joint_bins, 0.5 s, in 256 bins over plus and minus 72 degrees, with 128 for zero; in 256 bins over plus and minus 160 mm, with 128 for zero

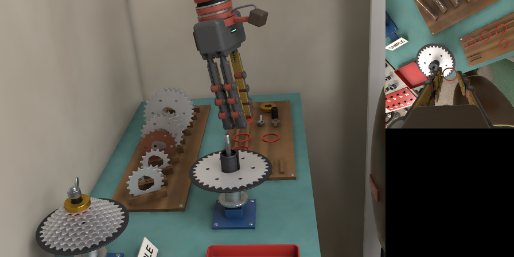R joints 6 -3 42 102 9 48 15, 445 -11 181, -14 13 -98, -46 -89 -5, 40. Torso joints 257. Base. Camera 446 867 577, 9 -90 -43, -99 -4 -12

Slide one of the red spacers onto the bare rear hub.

117 139 124 116 127 139 109 67 128 128 128 128
